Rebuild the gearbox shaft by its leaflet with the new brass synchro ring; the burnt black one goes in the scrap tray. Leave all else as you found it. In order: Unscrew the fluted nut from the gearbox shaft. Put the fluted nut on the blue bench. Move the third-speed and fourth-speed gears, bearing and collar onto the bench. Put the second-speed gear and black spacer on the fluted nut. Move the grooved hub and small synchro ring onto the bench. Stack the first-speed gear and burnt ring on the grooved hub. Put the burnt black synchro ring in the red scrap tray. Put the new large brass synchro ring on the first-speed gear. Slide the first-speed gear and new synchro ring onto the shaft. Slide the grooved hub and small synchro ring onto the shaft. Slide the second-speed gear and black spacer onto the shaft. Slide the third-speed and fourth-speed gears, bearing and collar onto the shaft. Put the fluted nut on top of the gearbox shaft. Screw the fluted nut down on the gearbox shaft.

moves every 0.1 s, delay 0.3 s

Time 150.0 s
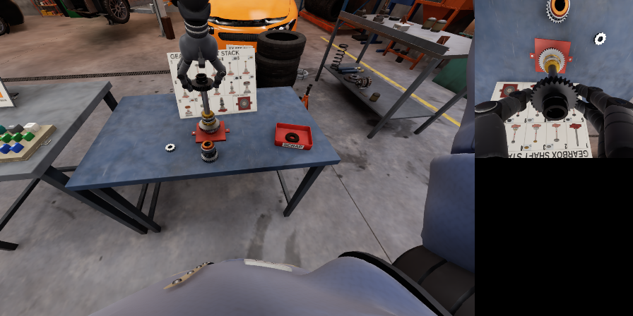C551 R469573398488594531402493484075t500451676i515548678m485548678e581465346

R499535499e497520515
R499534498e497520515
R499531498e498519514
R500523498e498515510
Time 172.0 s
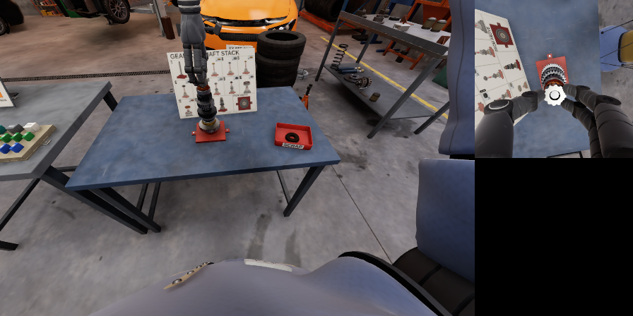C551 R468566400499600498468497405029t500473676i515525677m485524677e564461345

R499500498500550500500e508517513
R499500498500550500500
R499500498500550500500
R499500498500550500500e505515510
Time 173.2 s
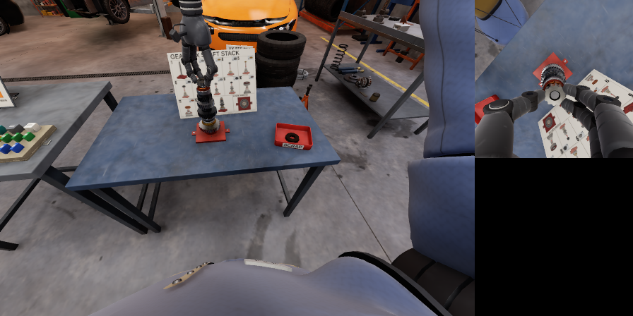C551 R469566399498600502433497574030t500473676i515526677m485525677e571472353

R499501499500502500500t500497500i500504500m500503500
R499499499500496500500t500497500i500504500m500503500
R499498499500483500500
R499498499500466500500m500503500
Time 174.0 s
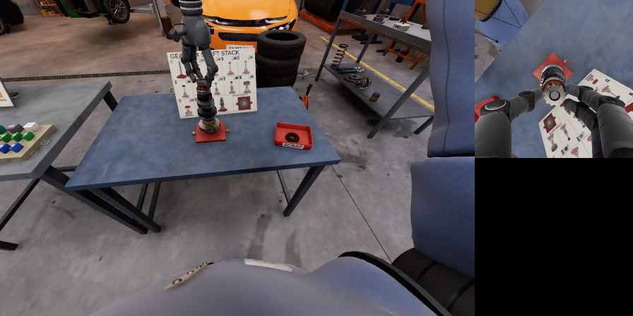C551 R469567399498600501415497552042t500467676i515532678m485531678e570469351

R499499500500450500500
R498499499500450500500e491487490
R498499499500450500500
R499499500500449500500e489486488
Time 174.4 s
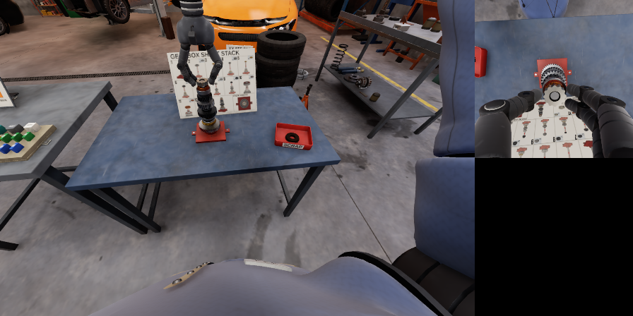C551 R469567399497600499402497482044t500466676i515532678m485532678e568464347

R499499500500448500500
R498499499500448500500e485485487
R498499500500448501500
R498499499500447501500e483484484
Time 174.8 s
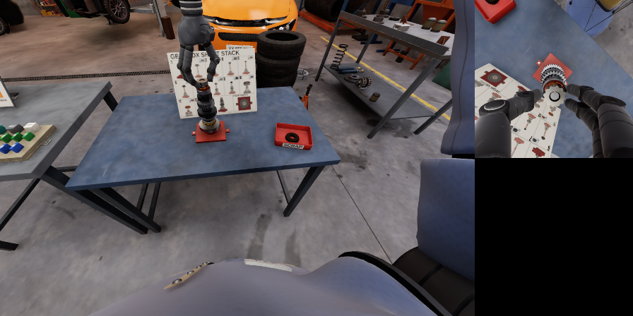C551 R469567399499600497440497420044t500466676i515532678m485532678e563457342

R498499499501446500500
R497499498501446500500
R497499498500446500500
R498499499500445501500e481485481
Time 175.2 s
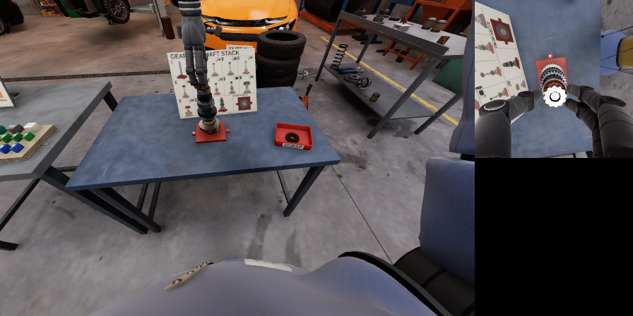C551 R468567400501600497513497401044t500466676i515532678m485532678e555449334

R499499498500445501500
R499499497501445500500
R499499497501445500500
R499499497500445500500
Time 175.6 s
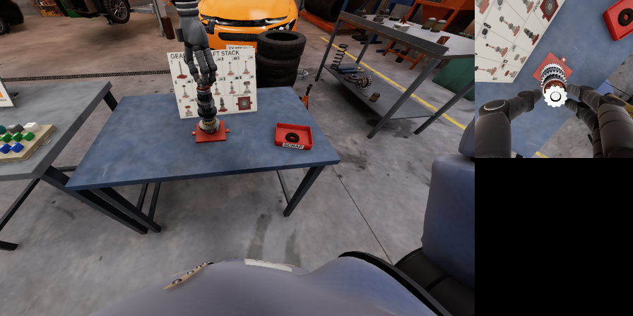C551 R468567399503600498580497440044t500466676i515532678m485532678e547443326

R499499498500446501500
R499499498500446501500e483490481
R500499497500446500500
R500499497500446500500t500508500i500492500m500492500
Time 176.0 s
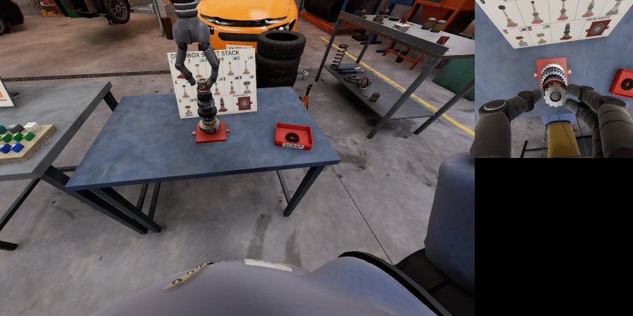C551 R468568399503600501599497516044t500466676i515532678m485532678e540437317

R500499498500448501500t500502500i500498500m500499500e495496493
R501499498500457501500i500499500m500499500e503500501
R500499499500477500500t500504500
R499499499500493500500t500504500
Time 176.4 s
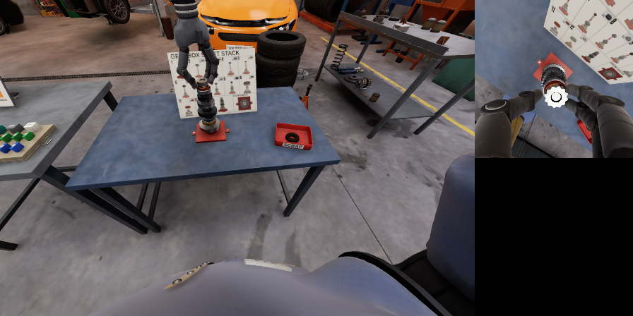C551 R468568399502600503558497581037t500471676i515530678m485529678e534433310

Rt500504500
Rt500503499i500496499m500497499
Rt500512495i500489497m500489497
R499499499500512500500t500521492i500483495m500483495
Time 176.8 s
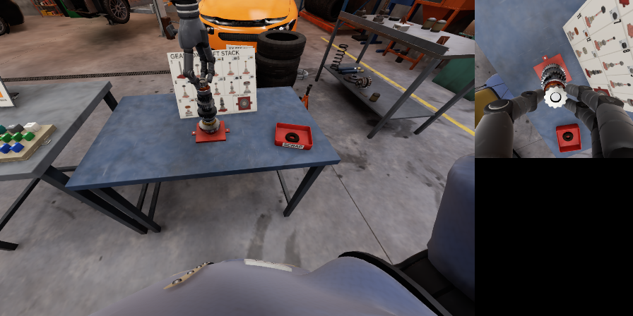C551 R468568398501600503540497592035t500473676i515530678m485530678e535433310

R498499499500533500500t500523491i500482495m500482495
R498499500500549500500t500523491i500482494m500482494
R498498500500554500500
R498498500500554499500
R499498500500554499500
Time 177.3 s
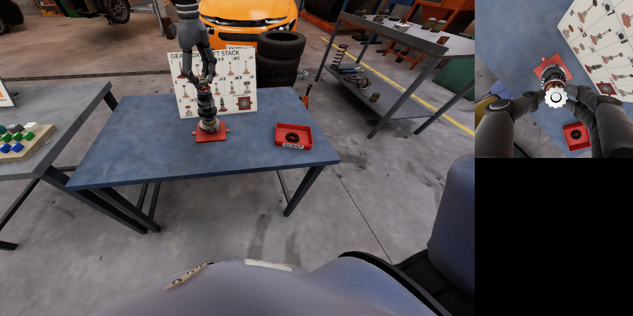C551 R468568399501600502566497575030t500475675i515527677m485527677e539435314

R499499500500555499500
R499498500500554500500
R500498500500554500500e513516522
R500498499500554500500
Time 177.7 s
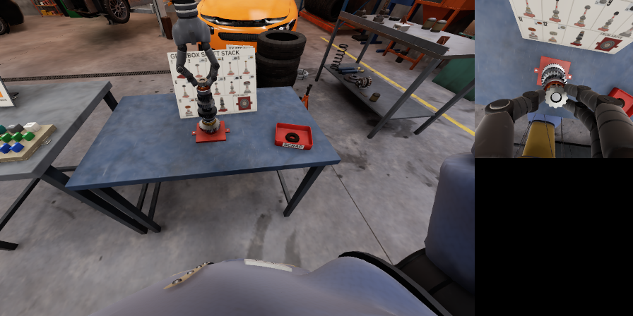C551 R468568399503600500600497505030t500475675i515527677m485527677e546441323

R500498499500554499500
R500498499500554499500
R500498499500554499500e514519521
R500498498500555500500
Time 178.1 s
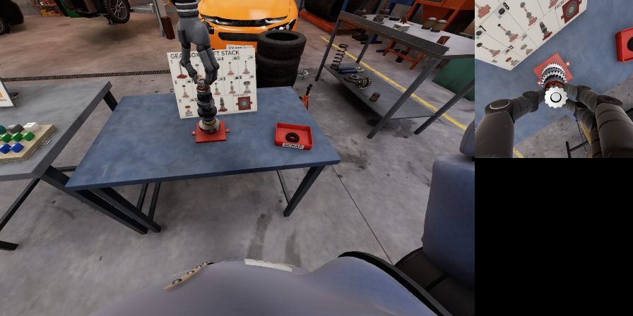C551 R468568400502600498574498433030t500475676i515527677m485527677e553447332

R500498498499554500500e514519519
R500498498499553500500
R500498497500552499500
R500498497500551500500e512518516
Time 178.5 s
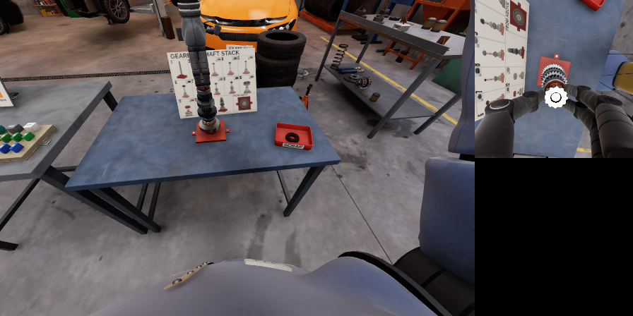C551 R468568400500600498504498400030t500475676i515527677m485527677e560455340

R500498497499551500500
R499498497499551500500
R499498497500550500500e508516512
R499498497500549500500
